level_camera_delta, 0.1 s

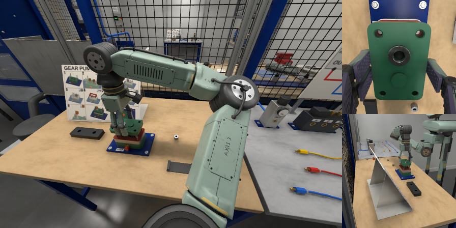R -180 322 331, 0 100 0, 13 0 99, 74. Base. Camera 1294, 0 63 78, 100 0 0

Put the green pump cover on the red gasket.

R500505500500500500490 B500500500
